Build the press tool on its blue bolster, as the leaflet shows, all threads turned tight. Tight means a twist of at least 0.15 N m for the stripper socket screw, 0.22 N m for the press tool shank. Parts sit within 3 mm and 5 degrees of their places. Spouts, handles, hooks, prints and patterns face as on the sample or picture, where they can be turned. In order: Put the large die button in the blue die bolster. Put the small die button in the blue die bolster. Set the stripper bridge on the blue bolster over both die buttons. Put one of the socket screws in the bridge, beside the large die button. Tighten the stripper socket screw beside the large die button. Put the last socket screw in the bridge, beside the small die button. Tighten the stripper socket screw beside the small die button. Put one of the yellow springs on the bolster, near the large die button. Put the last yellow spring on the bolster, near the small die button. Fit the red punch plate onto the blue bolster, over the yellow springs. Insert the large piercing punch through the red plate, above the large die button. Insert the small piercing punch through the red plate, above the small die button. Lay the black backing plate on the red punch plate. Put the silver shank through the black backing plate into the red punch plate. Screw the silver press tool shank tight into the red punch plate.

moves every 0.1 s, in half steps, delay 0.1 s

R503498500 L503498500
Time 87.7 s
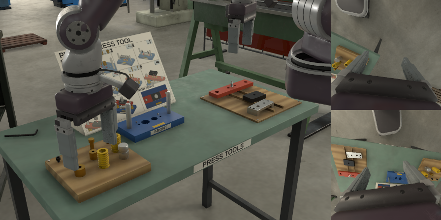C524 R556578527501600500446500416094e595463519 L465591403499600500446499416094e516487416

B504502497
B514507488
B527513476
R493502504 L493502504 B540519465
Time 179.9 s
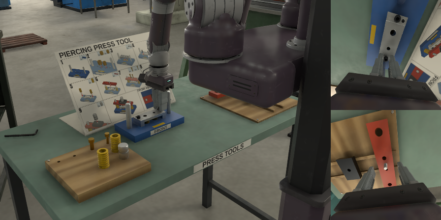C524 R568641625499600499438500579064e578523591 L494640562500600500418500558020e505525525

L501498498500390500500
L499498497500390500500
L499498497500392500500
L499498497502392501500
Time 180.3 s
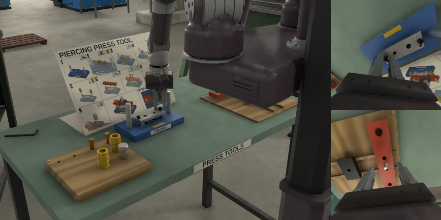C524 R568641625499600499438500579064e578523591 L494640562500600500402500480020e505525525

L499498497502392501500
L502498497500390500500
L501498498500390500500
L499498497500390500500
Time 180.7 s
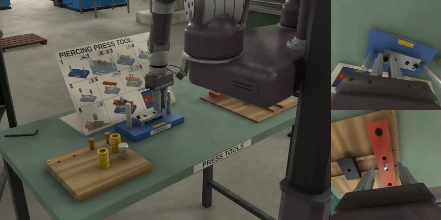C524 R568641625499600499438500579064e578523591 L494640562500600500447500415020e505525525

L499498497500388500500
L499498497502390501500
L499498497502390501500
L502498497500392500500
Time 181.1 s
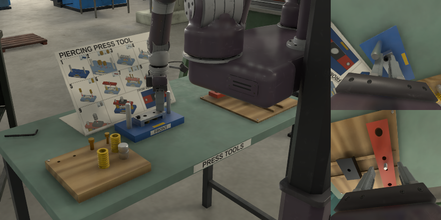C524 R568641625499600499438500579064e578523591 L494640562500600500526500403020e505525525

L501498498500392500500
L499498497500390500500
L499498497500390500500
L499498497501390503500
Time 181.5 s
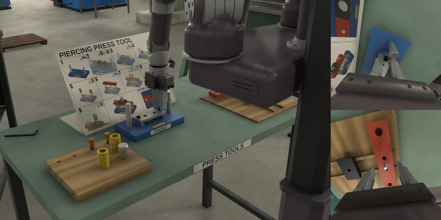C524 R568641625499600499438500579064e578523591 L494640562500600500588500452020e505525525

L499498497501398503500
L502498497500436500500
hold
hold
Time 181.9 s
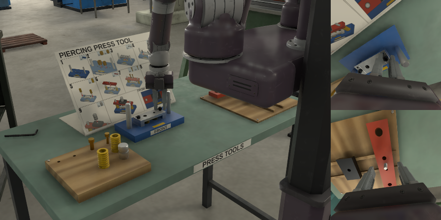C524 R568641625499600499438500579064e578523591 L494640562500600500600500499020e505525525

L499498497500500500480
hold
hold
hold
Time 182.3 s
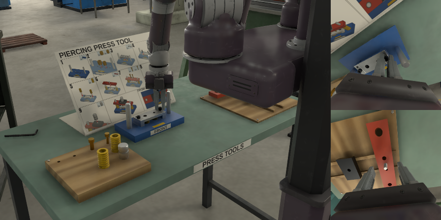C524 R568641625499600499438500579064e578523591 L494640562500600500600500499012e505525525

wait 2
L499498497502546501500
L499500497500590500500
L499500497500608500500
L501500498501610498500
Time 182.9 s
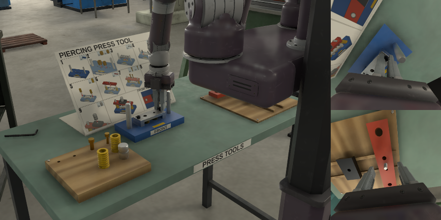C524 R568641625499600500438500579064e578523591 L494640562499600500586501449012e505525525

L501500498501610498500
L501500498500610500500
L499500497500610500500
L499500497500610500500
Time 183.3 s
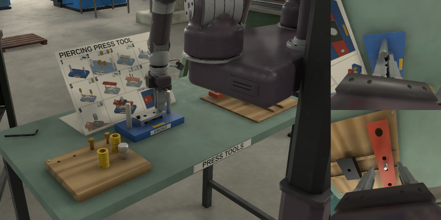C524 R568641625499600499438500579064e578523591 L494640562499600500522500402012e505525525

L499500497498608499500
L501500498498610499500
L501500498501610498500
L501500498501608498500
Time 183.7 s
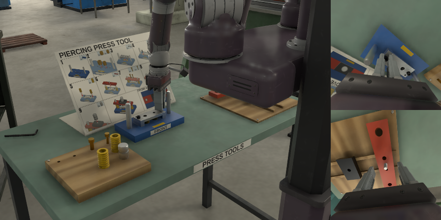C524 R568641625499600500438500579064e578523591 L494640562500600500445500417012e505525525

L499500497500610500500
L499500497500610500500
L499500497500610500500
L499500497500610500500
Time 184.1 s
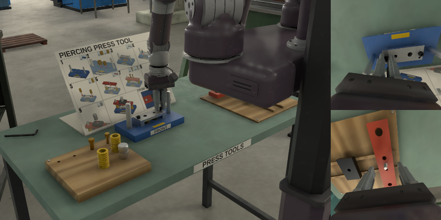C524 R568641625499600499438500579064e578523591 L494640562500600500401500483012e505525525

L499500497500610500500
L499500497500610500500
L499500497500610500500
L499500497500610500500
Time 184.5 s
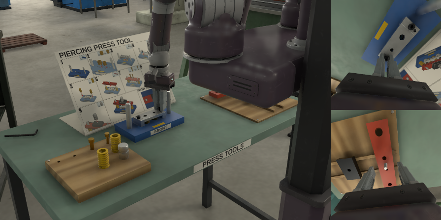C524 R568641625499600499438500579064e578523591 L494640562499600500420499560012e505525525

L499500497500608500500
L499500497498610499500
L499500497498610499500
L499500497500610500500
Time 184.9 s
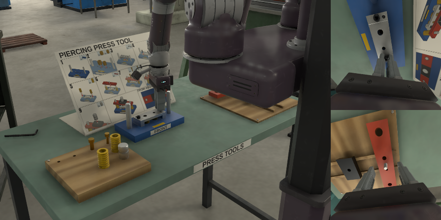C524 R568641625499600499438500579064e578523591 L494640562500600500489500599012e505525525

L499500497501610498500
L499500497501610498500
L499500497500608500500
L499500497502602501510
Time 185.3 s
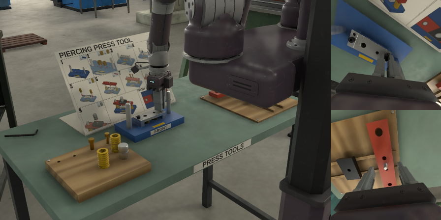C524 R568641625499600499438500579064e578523591 L494640562500600500564500577012e505525525

L499500497500566500508
L501498498500516500500
L501498498500458500500
L499498497502414501500
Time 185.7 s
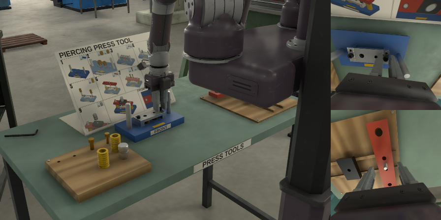C524 R568641625499600499438500579064e578523591 L494640562500600500576501566020e505525525

L499498497502394501500
L500498496500390500500
L499498497500390500500
L501498498500390500500
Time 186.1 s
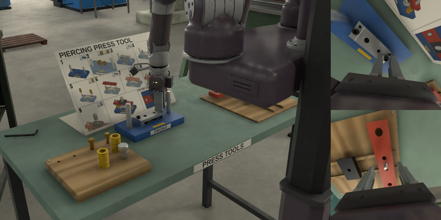C524 R568641625499600499438500579064e578523591 L494640562500600500506500600020e505525525

L501498498500390500500
L499498497500390500500
L499498497501390503500
L499498497499390502500
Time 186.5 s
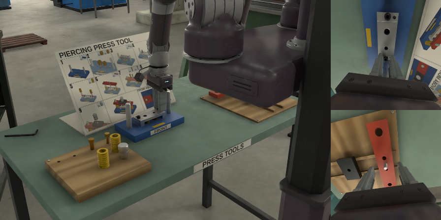C524 R568641625499600499438500579064e578523591 L494640562499600500431500573020e505525525

L502498497500392500500
L499498497500390500500
L499498497502390501500
L499498497502390501500
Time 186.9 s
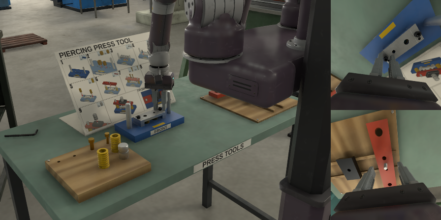C524 R568641625499600499438500579064e578523591 L494640562499600500400499500020e505525525

L502498497500390500500
L501498498500390500500
L499498497500390500500
L499498497500390500500
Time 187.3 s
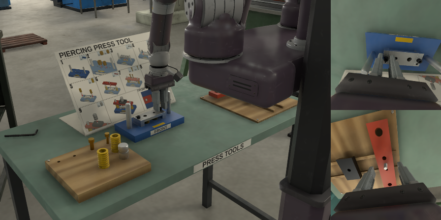C524 R568641625499600499438500579064e578523591 L494640562500600500431500427020e505525525

L499498497500392500500
L499498497502390501500
L500498496502390501500
L502498497500390500500
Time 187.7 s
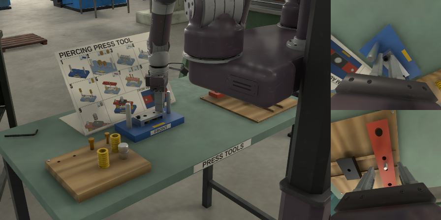C524 R568641625499600499438500579064e578523591 L494640562500600500506500400020e505525525

L501498498500392500500
L499498497500390500500
L499498497502390501500
L499498497501392503500
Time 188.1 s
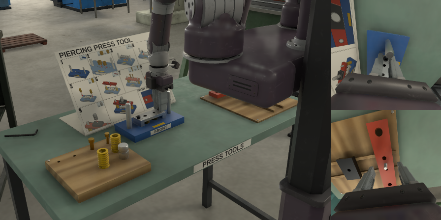C524 R568641625499600499438500579064e578523591 L494640562500600500576500435020e505525525

L501498498500392500500
L501498498500398500500
L499498497500436500500
L499498497500476500500
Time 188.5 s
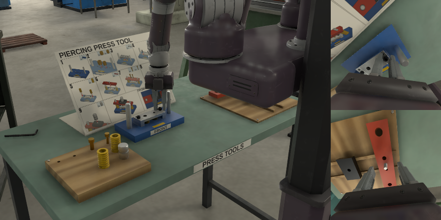C524 R568641625499600499438500579064e578523591 L494640562500600500600500497020e505525525

hold
L499498497500500500480
hold
hold
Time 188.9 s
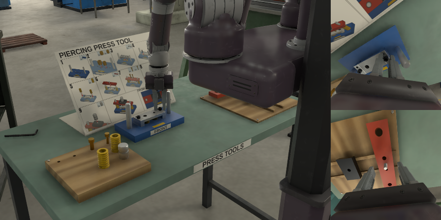C524 R568641625499600499438500579064e578523591 L494640562500600500600500500012e505525525

hold
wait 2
L501500498502546501500
L501500498502592501500
L501500498500608500500
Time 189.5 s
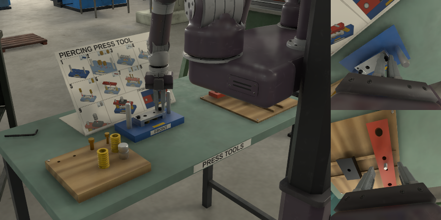C524 R568641625499600500438500579064e578523591 L494640562499600500597501477012e505525525

L499500497500610500500
L499500497501608498500
L499500497499608497500
L499500497500610500500
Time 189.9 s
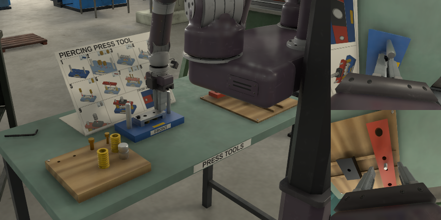C524 R568641625499600499438500579064e578523591 L494640562500600500551500414012e505525525

L499500497500610500500
L501500498500610500500
L501500498500610500500
L501500498500610500500
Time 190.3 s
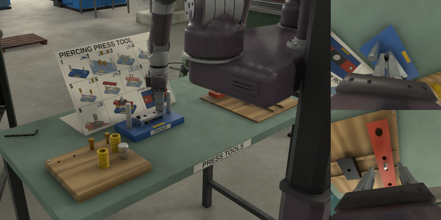C524 R568641625499600500438500579064e578523591 L494640562499600500472500404012e505525525

L499500497500608500500
L499500497500610500500
L499500497498610499500
L499500497498610499500
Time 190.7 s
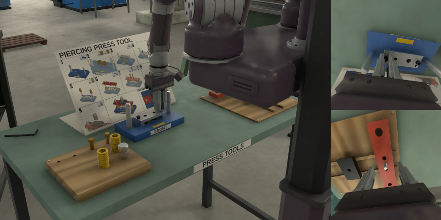C524 R568641625499600499438500579064e578523591 L494640562499600500411500455012e505525525

L499500497500610500500
L499500497501608498500
L499500497501608498500
L499500497500608500500
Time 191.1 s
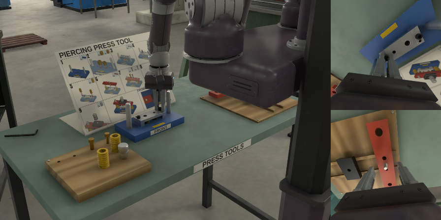C524 R568641625499600499438500579064e578523591 L494640562500600500406500533012e505525525

L499500497500610500500
L499500497500610500500
L499500497500610500500
L499500497500608500500
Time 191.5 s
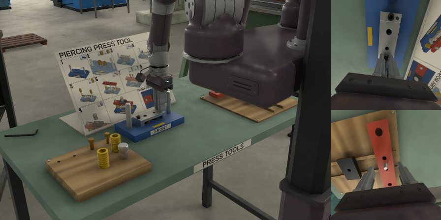C524 R568641625499600499438500579064e578523591 L494640562500600500460500591012e505525525

L499500497500608500500
L499500497501610498500
L499500497501610498500
L499500497500610500500
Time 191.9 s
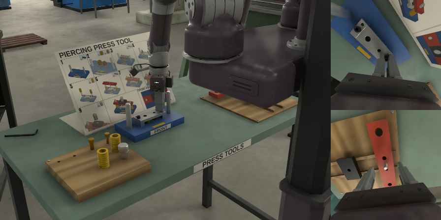C524 R568641625499600499438500579064e578523591 L494641562500600500538500592012e505525525

L499500497500602500510
L499500497500566500508
hold
hold
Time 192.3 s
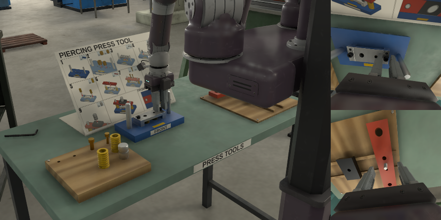C524 R568641625499600499438500579064e578523591 L494641562500600500583501555022e505526525

L502498497502492501500
L502498497502456501500
L499498497500414500500
L499498497500394500500
